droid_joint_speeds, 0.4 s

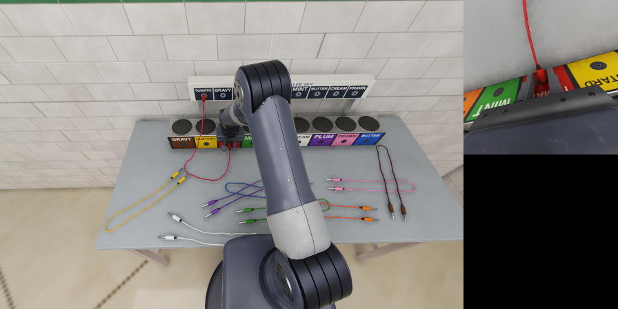R joints -18 62 76 -5 32 21, 591 162 822, 19 1 -98, -2 100 1, 28. Torso joints 557. Base. Head 0 55. Camera 14 154 1571, 57 0 -82, 0 -100 0

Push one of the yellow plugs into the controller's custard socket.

[-0.01, -0.12, 0.09, 0.00, 0.04, 0.00, 0.74, 0.000, -0.001, 0.000, 0.002, 0.00, 0.00]
